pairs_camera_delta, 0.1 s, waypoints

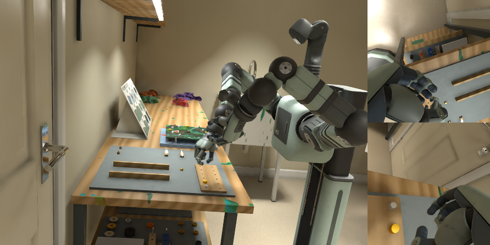R 75 152 1129, -10 97 24, -69 11 -71, 12, tips 14 22 90, 15 57 91, 6 37 62, -8 34 55. L 80 22 904, -63 -1 78, -6 -100 -6, 25, tips 12 -21 105, 18 -58 106, 4 -58 106, -10 -58 102. Base. Camera 500, 9 -97 -24

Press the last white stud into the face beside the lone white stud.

R: position x=+5 y=+39 z=-29 rotation rx=-0.8 ry=-0.7 rz=+1.4 grip=+1 thumb thumb_x=+0 thumb_y=+0 thumb_z=+0 index index_x=+0 index_y=+0 index_z=+0 middle middle_x=+0 middle_y=+0 middle_z=+0 ring ring_x=+0 ring_y=+0 ring_z=+0 | L: position x=+0 y=+0 z=+0 grip=+1 thumb thumb_x=+0 thumb_y=+0 thumb_z=+0 index index_x=+0 index_y=+0 index_z=+0 middle middle_x=+0 middle_y=+0 middle_z=+0 ring ring_x=-1 ring_y=+0 ring_z=+0 | base forward=+0 left=-1 turn_left=+0.0
